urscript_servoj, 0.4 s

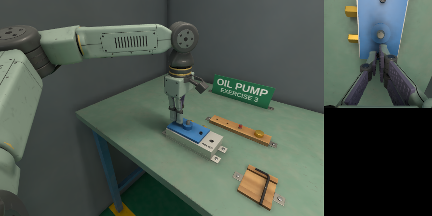R joints -33 105 84 106 74 92 45, 666 -175 68, 0 0 -100, -87 49 0, 4. Torso joints 618. Camera 221 -183 373, 85 12 -52, 13 -99 -1
servoj([-0.5843, 1.8325, 1.4587, 1.8585, 1.2900, 1.5993, 0.7909])
rq_move(246)
set_torso([0.618])

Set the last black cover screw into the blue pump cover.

servoj([-0.5734, 1.7625, 1.4109, 1.8583, 1.3403, 1.6650, 1.5870])
rq_move(254)
